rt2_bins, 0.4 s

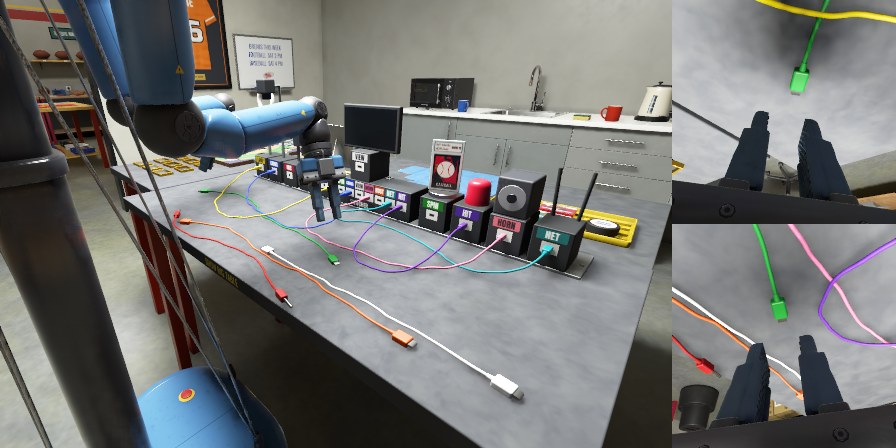R 339 -253 101, -16 -40 -90, 92 -38 0, 27. L 382 410 92, -26 32 -91, -79 -62 1, 27. Base. Camera -150 -765 377, 65 65 -39, 70 -71 -1

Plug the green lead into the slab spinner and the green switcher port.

0 128 128 128 128 128 128 181 128 128 128 128 128 128 181 128 124 128
